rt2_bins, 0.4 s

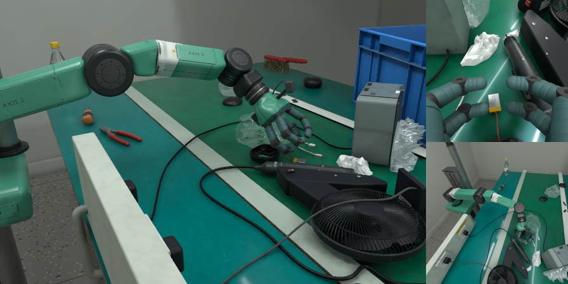R 252 781 44, 62 39 -68, 53 -85 0, 22, tips 18 -19 131, 18 19 130, -18 19 130, -18 -19 130. Camera 918 223 420, -83 40 -39, 45 89 -4

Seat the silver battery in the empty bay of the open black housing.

0 128 131 122 128 128 131 211 128 128 128 128 128 128 128 128 128 128 128 128
